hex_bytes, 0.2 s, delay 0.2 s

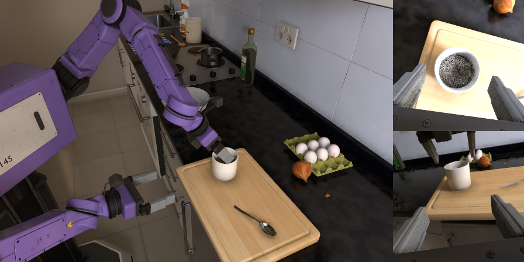R -111 567 518, 82 17 55, 56 0 -83, 94. L 57 528 632, 49 83 26, 46 0 -89, 94. Camera 671, -1 59 81, 100 2 0

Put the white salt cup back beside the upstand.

8008008008008008000007F380495B800800800000
